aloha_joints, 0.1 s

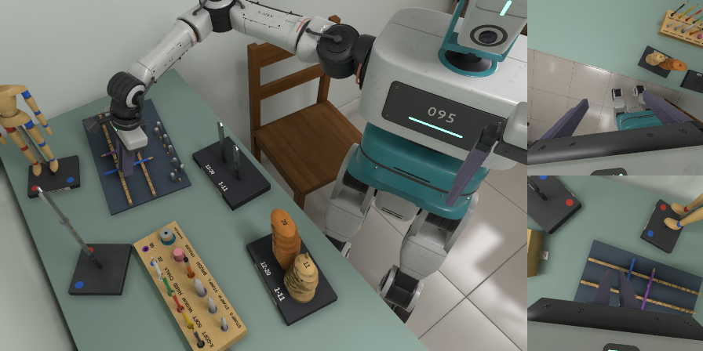R joints 60 94 -70 89 -99 68 21, 392 -648 69, 19 -19 -96, -40 -91 11, 16. L joints 152 29 -112 93 143 -100 59, 349 129 417, 0 0 -100, 0 -100 0, 128. Torso joints 358. Base. Camera 761 -12 884, -52 -31 -80, -51 86 0
[2.653, 0.498, -1.946, 1.627, 2.499, -1.749, 1.028, 1.00, 1.051, 1.641, -1.228, 1.547, -1.721, 1.191, 0.358, 0.12, 0.358, 0.000, 0.000, 0.000]

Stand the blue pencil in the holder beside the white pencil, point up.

[2.653, 0.498, -1.946, 1.627, 2.499, -1.748, 1.028, 1.00, 1.026, 1.690, -1.233, 1.624, -1.810, 1.225, 0.529, 0.12, 0.358, 0.000, 0.000, 0.000]
